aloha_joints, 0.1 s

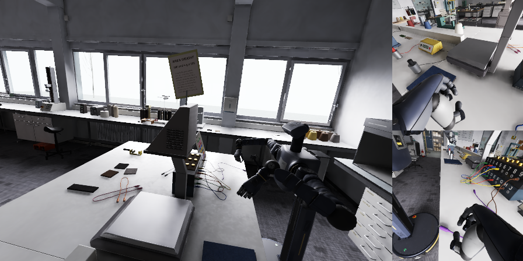R joints 112 97 -119 104 -49 80 132, 325 -389 71, -40 24 -89, 52 85 0, 6, tips 18 32 106, 18 62 108, 6 43 74, -10 40 66, -22 40 59. L joints 93 88 -71 130 -109 84 -79, 459 362 222, 31 -37 -88, -64 -76 10, 7, tips 17 -32 107, 18 -63 108, 6 -44 74, -10 -40 66, -22 -39 59. Torso joints 720. Base. Camera 641 1182 761, 11 -96 -25, -99 -13 7
[1.630, 1.541, -1.231, 2.272, -1.896, 1.472, -1.370, 0.07, 0.017, -0.032, 0.107, 0.018, -0.063, 0.108, 0.006, -0.044, 0.074, -0.010, -0.040, 0.066, -0.022, -0.039, 0.059, 1.955, 1.692, -2.079, 1.816, -0.855, 1.398, 2.305, 0.06, 0.018, 0.032, 0.106, 0.018, 0.062, 0.108, 0.006, 0.043, 0.074, -0.010, 0.040, 0.066, -0.022, 0.040, 0.059, 0.720, 0.000, 0.000, 0.000]

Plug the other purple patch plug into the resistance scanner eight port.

[1.630, 1.541, -1.232, 2.272, -1.897, 1.471, -1.370, 0.07, 0.017, -0.031, 0.107, 0.018, -0.063, 0.108, 0.006, -0.044, 0.075, -0.010, -0.040, 0.067, -0.021, -0.039, 0.059, 1.919, 1.726, -2.100, 1.853, -0.877, 1.341, 2.295, 0.06, 0.018, 0.032, 0.107, 0.018, 0.062, 0.108, 0.006, 0.044, 0.075, -0.010, 0.040, 0.066, -0.021, 0.040, 0.059, 0.720, 0.000, 0.000, 0.000]
